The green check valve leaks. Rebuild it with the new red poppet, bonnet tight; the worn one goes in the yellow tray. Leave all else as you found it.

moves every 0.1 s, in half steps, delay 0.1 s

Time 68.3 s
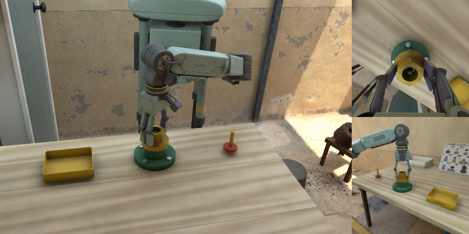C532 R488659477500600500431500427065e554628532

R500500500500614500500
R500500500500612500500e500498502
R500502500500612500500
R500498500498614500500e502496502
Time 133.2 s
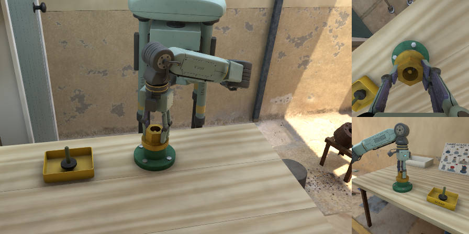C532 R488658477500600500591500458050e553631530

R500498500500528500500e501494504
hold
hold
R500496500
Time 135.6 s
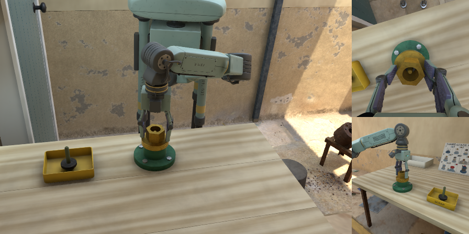C532 R488659477500600500600500508065e553626532

R500500500500386500500e497472516
R500498500500386500500e499486508
R500500500500384500500e502500500
R500500500500388500500e502498502
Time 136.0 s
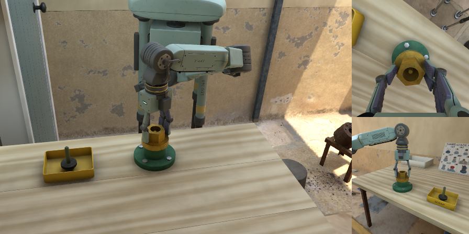C532 R488659477500600500555500583065e553621535

R500500500500386500500e502500502
R500500500500388500500e500498502
R500500500500384500500e502502500
R500500500500386500500e502500502
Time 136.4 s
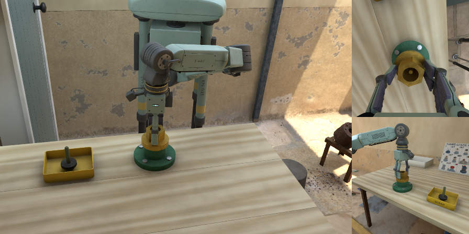C532 R488659477500600500489500599065e553620536

R500500500500384500500e502500502
R500500500500388500500e502500502
R500500500500386500500e501506496
R500500500500388500500e502500502
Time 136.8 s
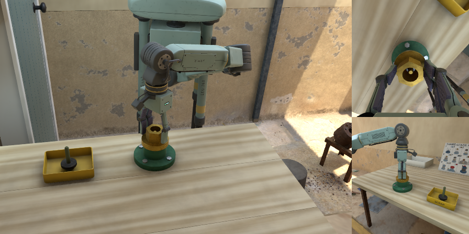C532 R488659477500600500420500560065e553620536

R500500500500384500500e502504498
R500498500500386500500e501496504
R500500500500388500500e502502500
R500500500500386500500e499494504
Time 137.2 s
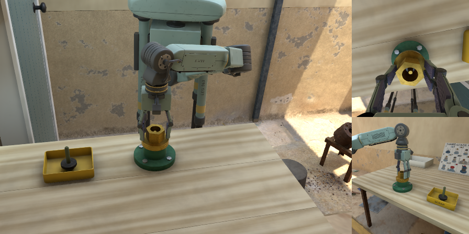C532 R488659477500600500401500484065e553621536

R500500500500386500500e502504498
R500500500500386500500e499496504
R500500500500386500500e500502500
R500500500500386500500e499494504
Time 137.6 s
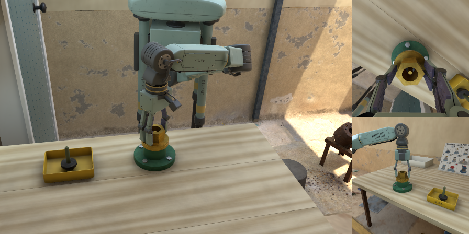C532 R488659477500600500443500418065e553620536

R500500500500414500500
R500500500500458500500
hold
R500500500
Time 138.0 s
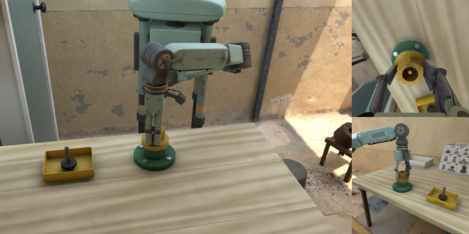C532 R488659477500600500489500401065e552618537

R500500500500502500460
R500500500500502500460
R500500500500500500460
R500500500500500500460
R500500500500500500460
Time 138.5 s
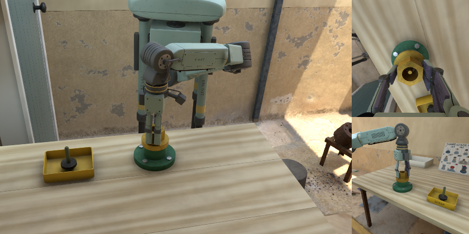C532 R488659477500600500489500401053e552618537

R500500500500500500490
R500500500500500500490
R500500500500528500490
R500500500500572500500
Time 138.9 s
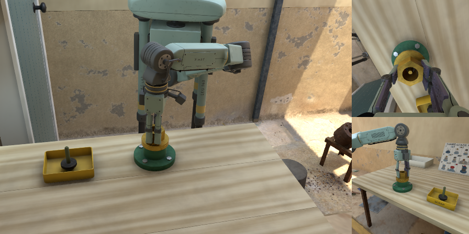C532 R488659477500600500489500401050e552618537

R500500500500604500500
R500500500500612500500
R500500500500612500500
R500500498500614500500
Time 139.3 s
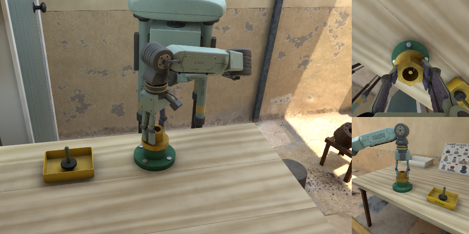C532 R488659477500600500433500426050e553624534

R500500498500614500500e500518490
R500500498500614500500
R500500498500612500500e500504498
R500500498500612500500e500498502
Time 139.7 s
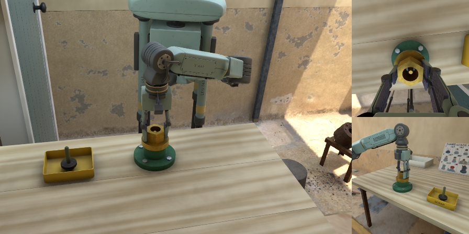C532 R488659477500600500400500507050e554629531

R500500498500614500500e500500500
R500500498500612500500e500498502
R498500500500614500500
R498500500500614500500e500496502
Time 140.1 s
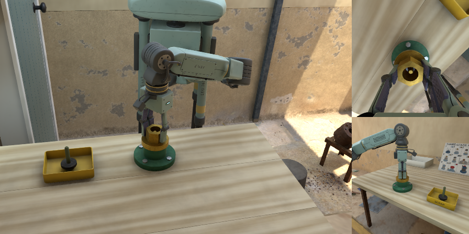C532 R488659477500600500429500570050e554629531

R498500500500612500500
R500500500500616500500e501488506
R500500500500614500500
R498500500500616500500e500494502
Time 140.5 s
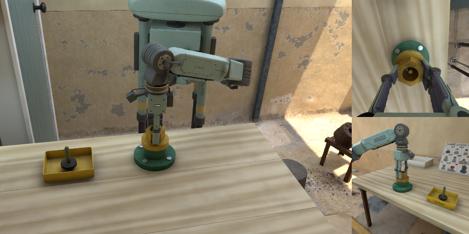C532 R488659477500600500500500600050e554630531

R498500500500612500500e500498502
R498500500500614500500e500502500
R500500500500612500500e500498502
R500500500500616500500
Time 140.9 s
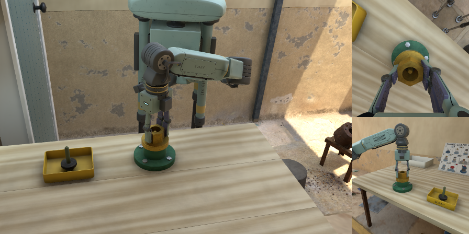C532 R488659477500600500572500569050e553629531

R500500500500612500500e502498502
R500500500500614500500e502500500
R500500500500614500500
R500500500500614500500e500506498
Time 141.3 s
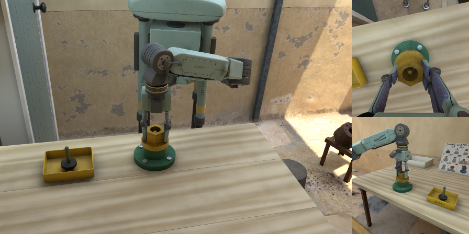C532 R488659477500600500600500495050e553629531

R500500500500584500500e501494504
R500500500500544500500
hold
hold
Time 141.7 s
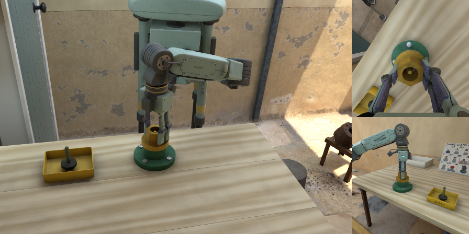C532 R488659477500600500580500440050e553630530

R500500500500500500515
hold
hold
hold
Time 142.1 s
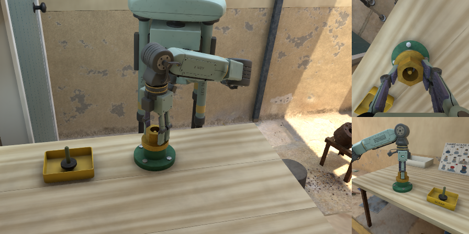C532 R488659477500600500580500440056e553630530

R500500500500498500500
R500500500500472500500
R500500500500432500500
R500500500500404500500
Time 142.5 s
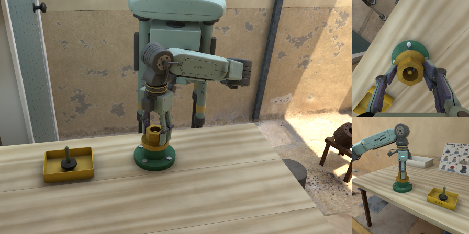C532 R488659477500600500584500445065e553630531

R500500500500394500500e500464522
R500498500500392500500
R500498500500390500500
R500500500500392502500e502486511
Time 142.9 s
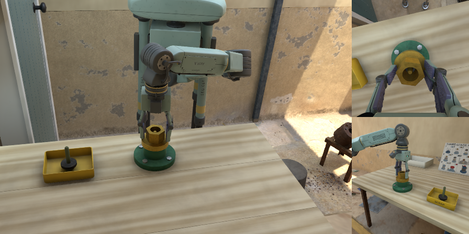C532 R488659477500600500599500513065e553623534

R500500500500392502500e503492507
R500500500500394500500e502504498
R500500500500394500500
R500502500500394500500e500506498
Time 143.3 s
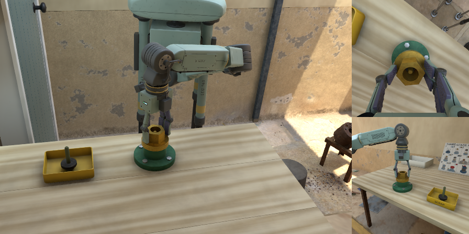C532 R488659477500600500562500578065e553620536

R502500500500392500500e500500500
R500500500500394500500e501508494
R500498500500392500500e500496502
R500500500500392500500e500506498
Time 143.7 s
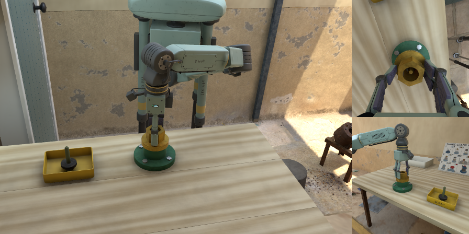C532 R488659477500600500492500600065e553621536

R500500500500392500500e500496502
R500500500500392500500e501506496
R500500500500394500500
R500502500500392500500e500498502
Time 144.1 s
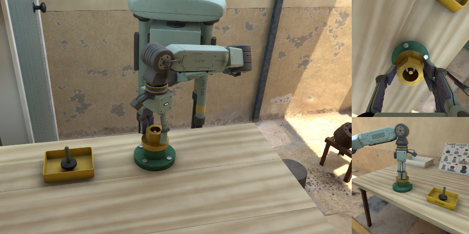C532 R488659477500600500425500566065e553621536

R500500500500392500500e500498502
R500500500500390500500e501506496
R500500500500394500500e500500500
R500500500500422500500
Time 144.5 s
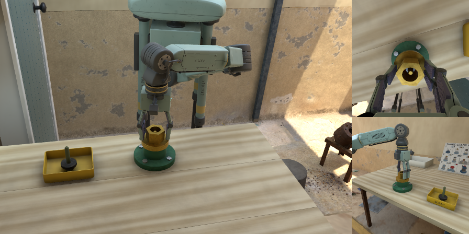C532 R488659477500600500400500495065e553620536

R500500500500460500500
hold
hold
R500500500500500500460
